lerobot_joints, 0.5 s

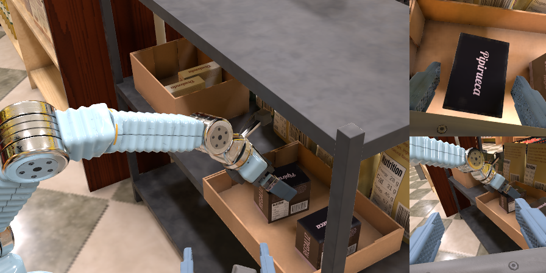R joints 28 -15 -1 127 66 80 60, 383 -215 258, 46 88 -14, 89 -46 1, 94. L joints -67 51 -67 97 46 24 157, 649 43 91, 66 -6 -75, -9 -100 0, 94. Torso joints 155. Camera 147 -650 832, 36 72 -59, 88 -48 -5
{"right_j1.pos": 28.3, "right_j2.pos": -15.1, "right_j3.pos": -1.4, "right_j4.pos": 126.9, "right_j5.pos": 65.6, "right_j6.pos": 79.8, "right_j7.pos": 59.5, "right_grip.pos": 100, "left_j1.pos": -66.6, "left_j2.pos": 51.1, "left_j3.pos": -66.9, "left_j4.pos": 96.9, "left_j5.pos": 46.0, "left_j6.pos": 24.2, "left_j7.pos": 156.8, "left_grip.pos": 100, "t1.pos": 154.6}

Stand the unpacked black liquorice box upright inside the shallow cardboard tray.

{"right_j1.pos": 28.3, "right_j2.pos": -15.1, "right_j3.pos": -1.4, "right_j4.pos": 127.0, "right_j5.pos": 65.6, "right_j6.pos": 79.7, "right_j7.pos": 59.5, "right_grip.pos": 100, "left_j1.pos": -85.9, "left_j2.pos": 45.3, "left_j3.pos": -82.4, "left_j4.pos": 111.4, "left_j5.pos": 44.4, "left_j6.pos": 26.5, "left_j7.pos": 155.5, "left_grip.pos": 100, "t1.pos": 154.9}
